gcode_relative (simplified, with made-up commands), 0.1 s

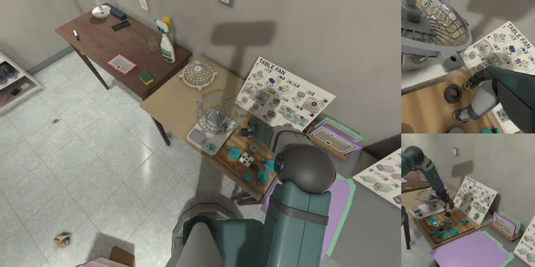R 210 627 76, 2 -1 -100, 23 97 -1, 68, tips 15 6 124, 21 88 126, 4 88 125. Base. Head 90 65. Camera -60 235 884, 0 42 -91, 100 0 0

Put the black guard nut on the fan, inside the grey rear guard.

G91 G1 X1.4 Y2.8 Z-3.9 A0.0 B0.0 C0.0 S68.2
